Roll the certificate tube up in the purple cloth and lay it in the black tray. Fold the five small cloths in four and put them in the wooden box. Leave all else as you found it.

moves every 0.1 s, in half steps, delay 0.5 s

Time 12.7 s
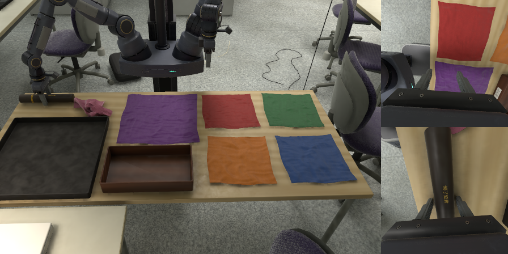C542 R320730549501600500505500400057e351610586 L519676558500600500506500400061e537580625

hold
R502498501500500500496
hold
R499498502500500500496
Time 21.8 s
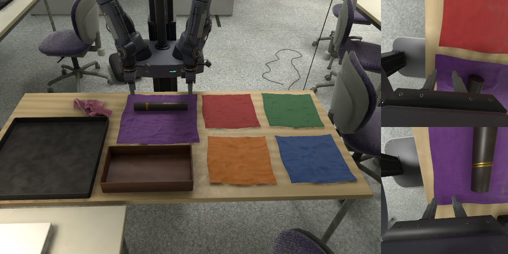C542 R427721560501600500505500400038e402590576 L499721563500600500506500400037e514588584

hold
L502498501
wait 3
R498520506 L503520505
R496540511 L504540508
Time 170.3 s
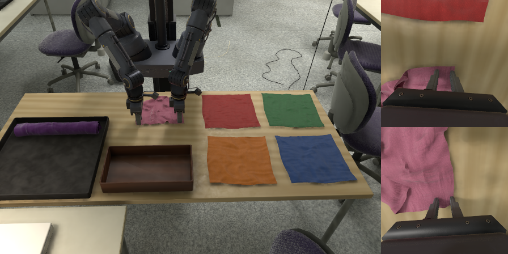C542 R441731514500600500505500400027e399617550 L488731519500600500505500400027e513610560

hold
R499504502500500500492 L501506503500500500492
hold
hold
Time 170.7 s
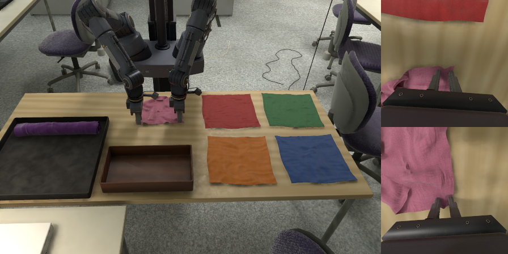C542 R441731514500600500505500400021e399617550 L488731519500600500505500400020e513610560

hold
hold
hold
R501504503500500500493 L501506503500500500493
R501504503500500500493 L501506503500500500493
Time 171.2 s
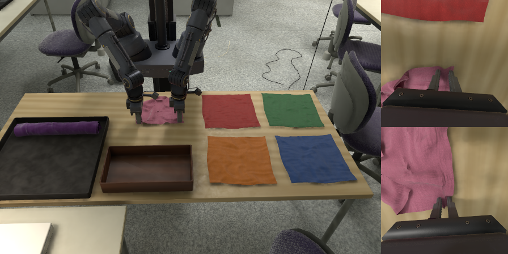C542 R441731514500600500505500400013e399617550 L488731519500600500505500400020e513610560

R499504502500500500493
hold
hold
hold
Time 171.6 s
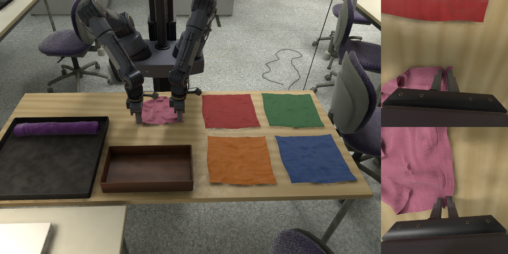C542 R441731514500600500505500400013e399617550 L488731519500600500505500400013e513610560

hold
hold
hold
hold
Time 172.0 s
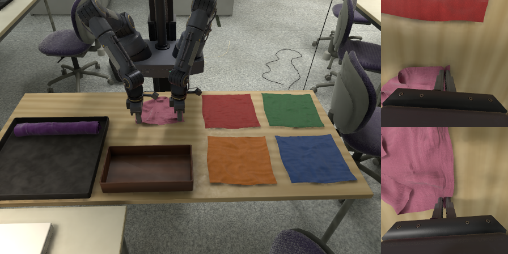C542 R441731514500600500505500400003e399617550 L488731518500600500505500400003e513610560

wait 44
L501504503
R501500503 L501502503
L501502503500500500495
R501500503500500500495
hold
hold
hold
R499500502
hold
hold
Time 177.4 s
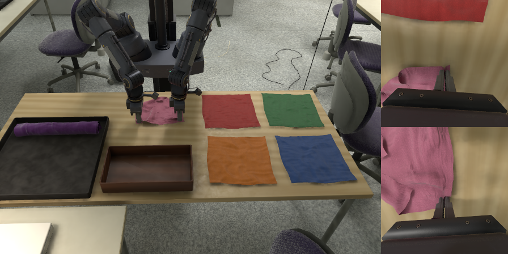C542 R441731514500600500505500400003e399617550 L488731518500600500505500400003e513610560

R499480502 L501480503
R499456504 L502458501
R499432504 L500432500
R497420503 L502422501
R497416501 L503416497e509462537
R499414497 L502414494
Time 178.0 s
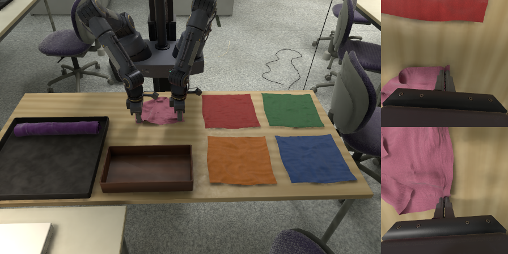C542 R441731514500600500505500400002e399617550 L488730518500600500505500400001e513610560

R500416492 L502416488
R500416485 L503416482
R500420479 L503418476
R500422475 L504422474
